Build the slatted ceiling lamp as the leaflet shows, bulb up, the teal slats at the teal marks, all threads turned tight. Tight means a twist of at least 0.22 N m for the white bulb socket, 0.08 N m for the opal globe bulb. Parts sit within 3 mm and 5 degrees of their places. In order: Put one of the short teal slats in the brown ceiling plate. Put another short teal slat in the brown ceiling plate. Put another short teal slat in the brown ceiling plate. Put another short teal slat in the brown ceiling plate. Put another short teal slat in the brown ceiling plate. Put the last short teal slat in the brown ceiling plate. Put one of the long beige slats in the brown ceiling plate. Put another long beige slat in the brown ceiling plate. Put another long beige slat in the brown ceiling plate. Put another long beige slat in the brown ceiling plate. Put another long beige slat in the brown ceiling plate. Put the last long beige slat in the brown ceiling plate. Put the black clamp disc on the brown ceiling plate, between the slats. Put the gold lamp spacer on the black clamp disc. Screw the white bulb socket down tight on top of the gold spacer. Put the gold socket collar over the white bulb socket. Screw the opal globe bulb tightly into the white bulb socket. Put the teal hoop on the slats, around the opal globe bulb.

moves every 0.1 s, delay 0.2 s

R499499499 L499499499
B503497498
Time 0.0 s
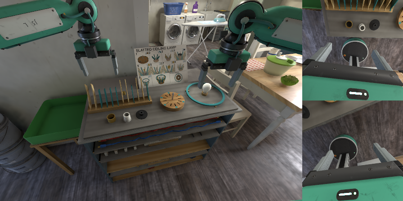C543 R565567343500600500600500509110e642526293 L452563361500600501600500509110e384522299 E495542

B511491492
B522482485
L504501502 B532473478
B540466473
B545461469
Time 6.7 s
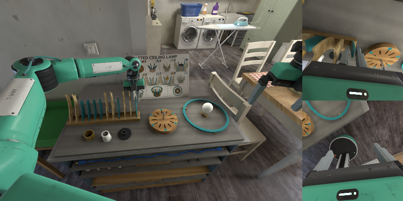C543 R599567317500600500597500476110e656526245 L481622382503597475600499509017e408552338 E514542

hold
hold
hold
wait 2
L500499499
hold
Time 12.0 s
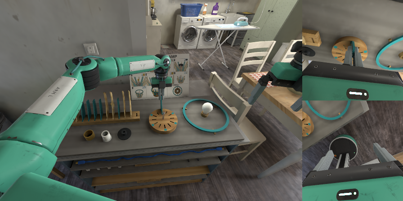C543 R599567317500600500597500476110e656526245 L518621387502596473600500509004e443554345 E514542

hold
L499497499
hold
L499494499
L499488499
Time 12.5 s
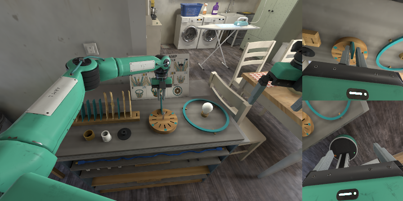C543 R599567317500600500597500476110e656526245 L518622387502596473600500509017e443555345 E514542

L497473499e500484499
L493455498
L482446497
L467449496
L451463495
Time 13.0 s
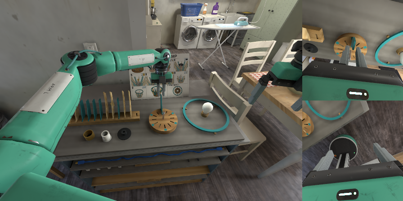C543 R599567317500600500597500476110e656526245 L517610386502596474600500509017e441548345 E514542

L438480493500500499500
L432494492e441496486
L430498492500500500500
L431499492
L432500492
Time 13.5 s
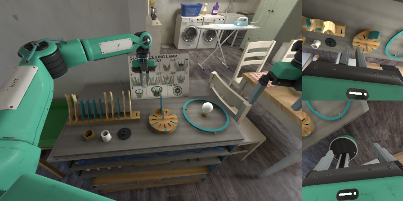C543 R599567317500600500597500476110e656526245 L491595384503597474600499509017e416540340 E514542

L440502493
L452505494500500500500e469504483
L468519496e481506489
L484538497
L495550498
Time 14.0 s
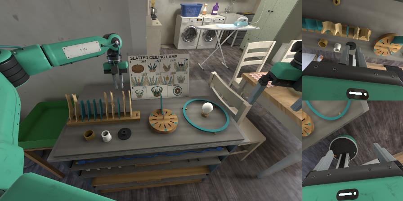C543 R599567317500600500597500476110e657526245 L459596380504597474600499509017e391542329 E514542

L499551499
L500541499
L500526499
L500512499
hold
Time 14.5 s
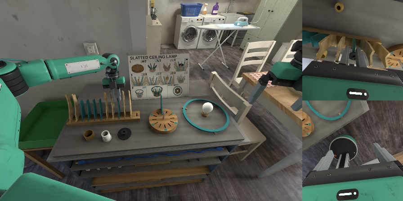C543 R599567317500600500597500476110e656526245 L455619380503596474600499509017e389551328 E514542

hold
hold
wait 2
L501499499
hold
L501499499
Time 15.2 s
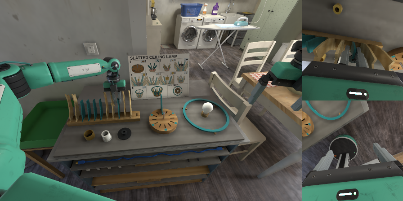C543 R599566317500600500597500476110e656526245 L455622380503597474600499509017e389552328 E514542

hold
hold
L500499499500500500483
L501499499500500501500
hold
hold
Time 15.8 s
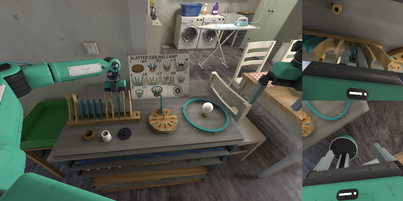C543 R599567317500600500597500476110e656526245 L455622380503597474600499509012e389552329 E514542

hold
hold
L499497499
L499495499
L500490499
L500483498
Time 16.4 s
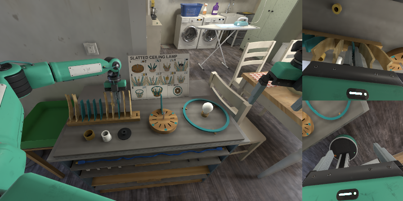C543 R599567317500600500597500476110e656526245 L455622380502597474600500509004e390552329 E514542

L500466499e501484499
L501450499
L506440498500496500500
L513442496500491500500
L529458493500480500500
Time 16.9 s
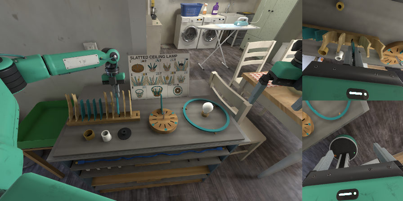C543 R599566317500600500597500476110e656525245 L455608380503597474600500509004e389545328 E514542

L544478491500469500500e516486508
L557503489499460500500
L564522487499455500500
L561537487500456500500
L553540489500461500500
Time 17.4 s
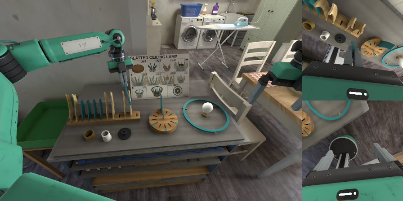C543 R599567317500600500597500476110e656526246 L473591377513597478586500550004e394538330 E514542

L536532492500472499500e516506509
L521519495501484499500
L508508497501493499500
hold
hold
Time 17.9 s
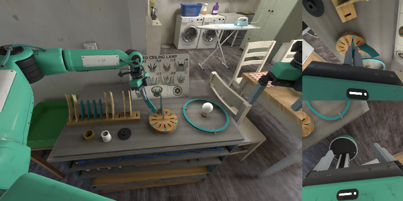C543 R599567317500600500597500476110e656526245 L497608372523597488544500590004e403541335 E514542

L499499500500500500500
L500500500
L500504499
L499509499
L499512500500500499500
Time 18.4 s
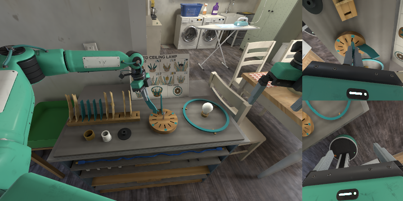C543 R599567317500600500597500476110e656526245 L498609372523597489542500591004e403542335 E514542

L500512500
L500511499
L499510499
L499512499
L499514499
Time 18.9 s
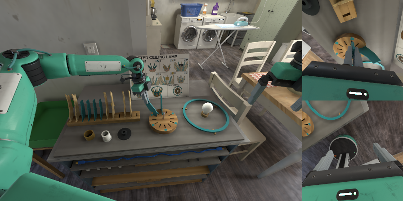C543 R599567317500600500597500476110e656526245 L498615373524596489542500591004e404545336 E514542

L500514499
L500511499
L500506499
L499503499
hold
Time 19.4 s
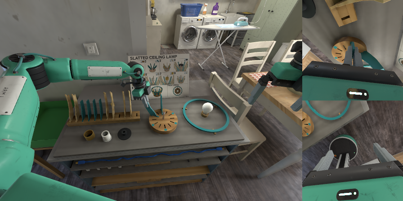C543 R599567317500600500597500476110e656526245 L498621373524596489542500591004e404548336 E514542

hold
L500503500500500500513
hold
hold
hold
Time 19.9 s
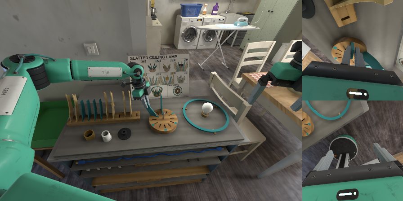C543 R599567317500600500597500476110e656526246 L498622373524596489542500591017e404548337 E514542

L499497498
hold
L499497499
L499493499
L499485499
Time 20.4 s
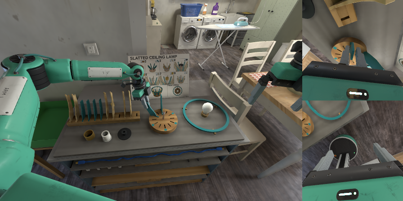C543 R599567317500600500597500476110e656526245 L498622373524596489542500591017e404548337 E514542

L498469499500501500500e500484498
L494454500500503500500
L482447501500508500500
L468449501500514500500
L452464502500520500500
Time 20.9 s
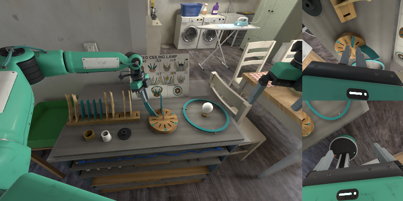C543 R599567317500600500597500476110e656526245 L496607373524596488545500589017e402542335 E514542

L441481503500525500500
L436494504500528500500e473504484
L434498505500530500500e475505484
L434500504500530501500e478505485
L434501504500529501500e480505485
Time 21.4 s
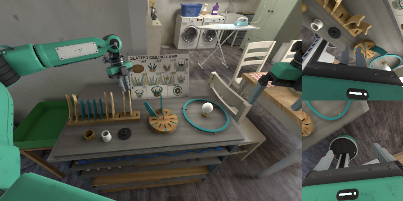C543 R599567317500600500597500476110e656526245 L468594375518596480577499563017e389540327 E514542

L437500504501528501500
L442501504501526501500
L455508503500520501500
L470518502500513501500
L485535501500507501500
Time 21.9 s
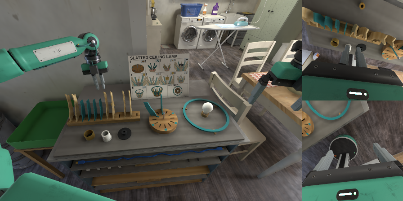C543 R599566317500600500597500476110e656526246 L436594377506597475598499518017e377542318 E514542

L494548500e501514503
L499550499500501500500e503515505
L501542498e503512504
L501528498
L500515499
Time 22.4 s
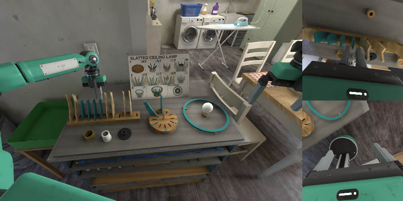C543 R599567317500600500597500476110e656526245 L430616378503596474600500509017e375549317 E514542

L500506499
hold
hold
hold
L500498499500500500483
hold
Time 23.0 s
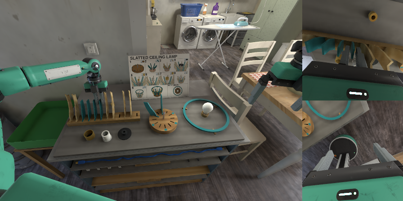C543 R599567317500600500597500476110e656526245 L430622378503597474600500509017e375552317 E514542

hold
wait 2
L500499499501499500500
hold
L500497499
L501493499
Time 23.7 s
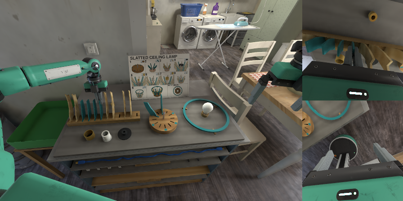C543 R599567317500600500597500476110e656526245 L430622378503597474600500509004e375552317 E514542

L501487499
L500475499
L500458499
L503445499500501500500
L507438499500502500500e507478504
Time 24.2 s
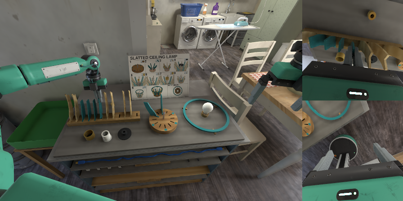C543 R599567317500600500597500476110e656526245 L430616377503597475600500510004e375550316 E514542

L519443499500505500500
L534456498500509501500
L549474497499513501500
L559489498499516500500
L564498498500517500500e544491529
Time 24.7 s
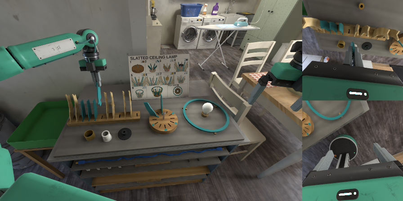C543 R599567317500600500597500476110e657526246 L438589378501597475600500502004e379541319 E514542

L565500497500517500500e547491527
L564498497501518499500e550494526
L564499497500518499500e553497524
L564500497500517500500e557498522
L565500498500517500500e561498519
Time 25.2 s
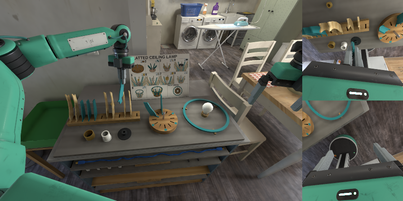C543 R599567317500600500597500476110e656526245 L471586377493597475596500472004e401536333 E514542

L564500498501517499500
L564499498501518499500
L564500497501518500500
L564502498500517500500
L562513498500517499500
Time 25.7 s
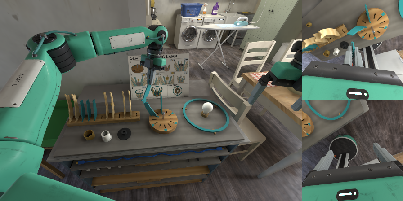C543 R599567317500600500597500476110e656526245 L505586377485597479582500442004e432535342 E514542

L558529498501516499500e563515496
L547540498501513500500
L532544499501509500500
L516537499501505499500
L504524500
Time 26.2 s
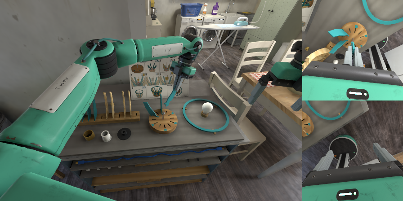C543 R599567317500600500597500476110e656526245 L537597376479596484562500421004e465541342 E514542

L499511500
L498504499500500500500
hold
hold
hold
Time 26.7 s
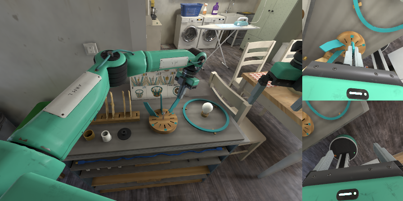C543 R599567317500600500597500476110e656526245 L542608376479597486558500418004e470547341 E514542

hold
hold
L497499500
L496499500
L497499499
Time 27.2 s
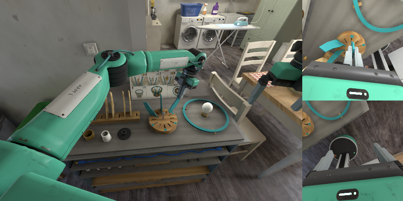C543 R599567317500600500597500476110e656526245 L541608376479597485558500418004e470547341 E514542

hold
hold
L499505499499500500500
L499511500
L499514500
L499513500
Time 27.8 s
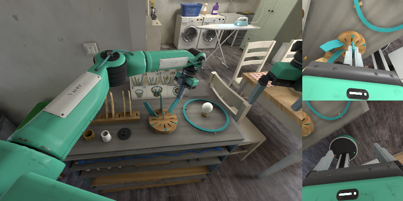C543 R599567317500600500597500476110e656526245 L541609377479597485558500418004e470548342 E514542

L499515499500500500500
L499517499
L499516499
L498513499
L498508499
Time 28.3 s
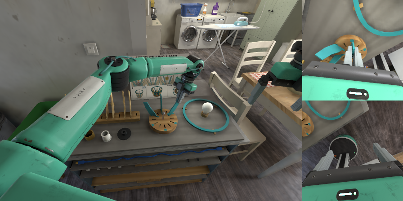C543 R599567317500600500597500476110e656526245 L541618377478596485558500418004e471553341 E514542

hold
hold
hold
L499503499500500500513
hold
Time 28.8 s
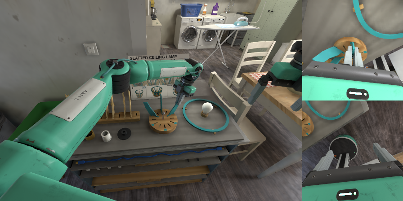C543 R599567317500600500597500476110e656526246 L541621377478596484558500418004e472555342 E514542

hold
hold
hold
L498497498
L498496499
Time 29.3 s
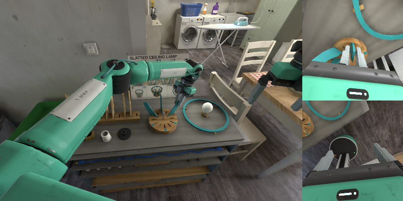C543 R599567317500600500597500476110e656526245 L541622377478596484558500418017e472555341 E514542

L499491499
L498483499
L495466499
L490452499500498500500
L477451499500494500500
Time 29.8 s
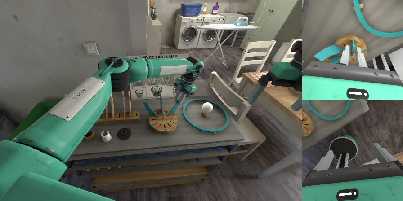C543 R599567317500600500597500476110e656526245 L541617377478596484558500418017e471553341 E514542

L462461499499491500500
L446478500499487500500e447486506
L436492500500484500500e436492504
L432498499500483500500e434497501
L432499498500484500500e434500496
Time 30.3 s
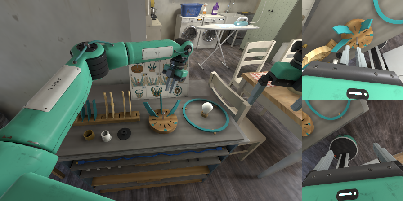C543 R599567317500600500597500476110e656526245 L523598377481596481570500428017e454542344 E514542

L432499498500484500500e437500492
L432499499499483500500e439502488
L432500499499483500500e441503484
L432500499500483500500e444503481
L433500499500483500500e447505478
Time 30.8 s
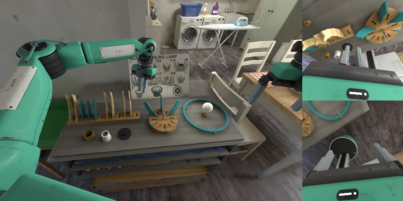C543 R599567317500600500597500476110e656526245 L487598376488597477588499453017e418540341 E514542

L433499499500483500500e451504476
L433499499500484501500e455503474
L433498500500484501500
L433499500500484500500
L435499500500484500500
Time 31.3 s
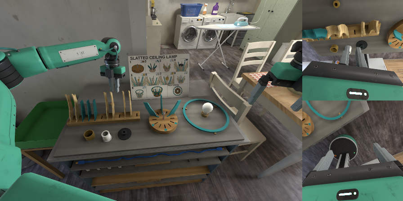C543 R599567317500600500597500476110e656526245 L452598376496597475598500482017e389542327 E514542

L444501499500486500500
L456506499500489501500
L473521499500493501500e490505490
L487536499500496501500
L496544499
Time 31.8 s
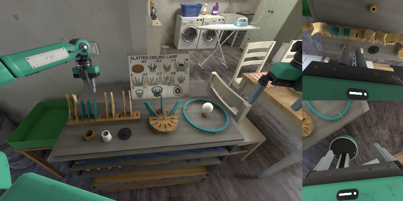C543 R599567317500600500597500476110e657526246 L423600376503597474600499507017e372546313 E514542

L499544499
L500532499
L500518499
L501507499
L501501498
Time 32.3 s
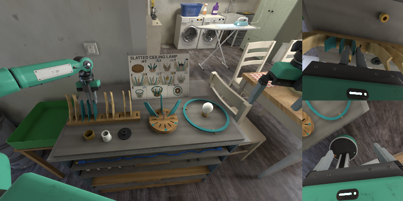C543 R599566317500600500597500476110e656526245 L421620376503597474600500509017e371551312 E514542

hold
hold
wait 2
L501499499
L503499499
hold
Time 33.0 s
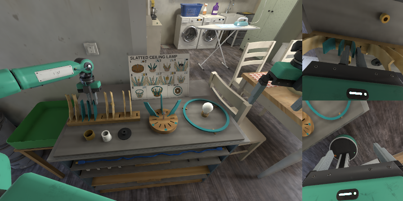C543 R599566317500600500597500476110e656526245 L421622376502597474600500509017e371552313 E514542

hold
hold
L500499499500500500483
hold
hold
hold
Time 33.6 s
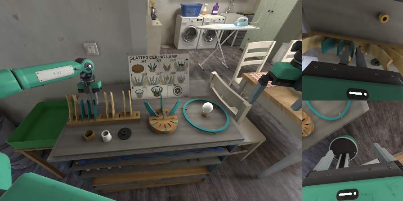C543 R599566317500600500597500476110e656526246 L422622376502597474600500509016e371552313 E514542

hold
hold
L499498498500500499500
L499497498
L500494499
L501488499
